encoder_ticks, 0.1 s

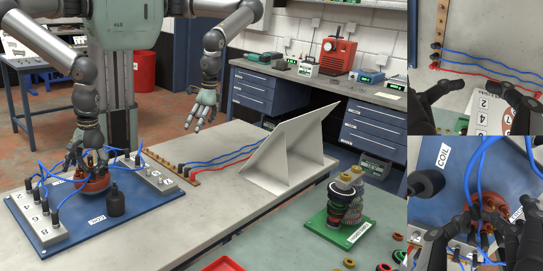R joints 91 46 -120 94 -62 1 -86, 514 -308 121, -4 1 -100, -73 -68 2, 10, tips 0 -14 144, 23 79 145, 0 14 146, -23 78 145. L joints 92 33 -110 107 -71 -4 96, 479 149 174, 0 -1 -100, -38 93 -1, 31, tips 0 25 129, 23 -102 129, 0 -23 131, -23 -102 129. Torso joints 914. Base. Camera 1455 -569 672, -74 54 -41, 56 82 6
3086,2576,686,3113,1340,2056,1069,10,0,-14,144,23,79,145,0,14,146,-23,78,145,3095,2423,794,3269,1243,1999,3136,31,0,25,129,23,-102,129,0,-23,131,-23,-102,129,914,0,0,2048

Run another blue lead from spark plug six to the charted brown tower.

3087,2576,687,3114,1339,2055,1069,0,0,-2,139,23,78,145,0,-5,137,-23,78,145,3092,2457,786,3278,1250,1990,3107,31,0,25,129,23,-102,129,0,-23,131,-23,-102,130,915,0,0,2048
